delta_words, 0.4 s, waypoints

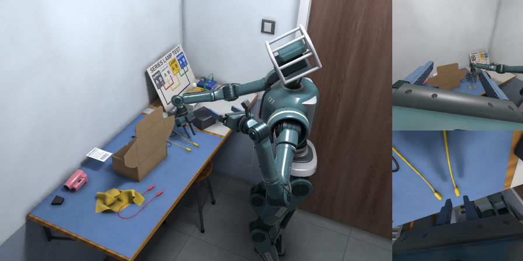R -28 1398 1932, 39 84 -37, 69 0 73, 28. L 102 910 1420, -59 7 80, 79 25 56, 110. Base. Camera 1460, 0 58 82, 100 0 0

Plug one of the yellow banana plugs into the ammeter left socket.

R right 1 down 7 near 2 tipaway 0 L right 0 B500500500
